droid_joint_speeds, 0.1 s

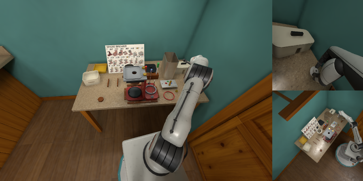R joints 44 57 59 -38 38 34, 630 -611 63, 0 0 -100, 36 -93 0, 10, tips 21 44 177, 22 87 178, 9 63 91, -14 60 81, -31 59 74. Torso joints 474. Base. Camera 17 135 786, 62 -15 -77, -24 -97 0

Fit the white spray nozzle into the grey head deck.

[-0.05, -0.52, 0.47, 0.19, -0.09, -0.29, 1.00, 0.000, 0.000, 0.000, 0.000, 0.000, 0.000, 0.000, 0.000, 0.000, 0.000, 0.000, 0.000, -0.005, 0.010, -0.008, -0.001, 0.000, 0.000, 0.00]
